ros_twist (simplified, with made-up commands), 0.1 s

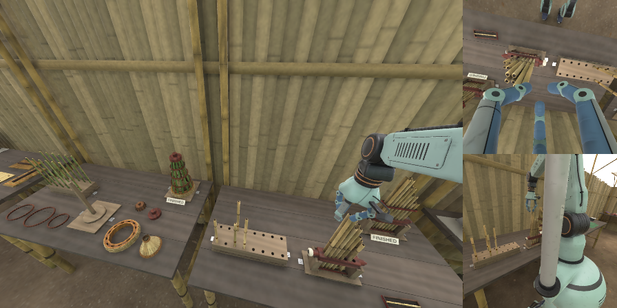R 433 -79 408, 1 -1 -100, 35 94 -1, 32, tips 0 -24 147, 20 12 146, -21 12 147. Base. Head 11 34. Camera 57 227 854, 82 16 -56, 19 -98 0

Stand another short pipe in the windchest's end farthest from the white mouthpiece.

twist: {linear: {x: 0.000, y: 0.235, z: -0.042}, angular: {x: 0.00, y: 0.01, z: -0.27}}
gripper: {position: 0.032}
thumb: {thumb_x: 0.000, thumb_y: 0.000, thumb_z: 0.000}
index: {index_x: 0.000, index_y: 0.000, index_z: 0.000}
middle: {middle_x: 0.000, middle_y: 0.000, middle_z: 0.000}
cmd_vel: {linear: {x: 0.000, y: 0.000}, angular: {z: 0.00}}
head: {pan: 0.00, tilt: 0.00}
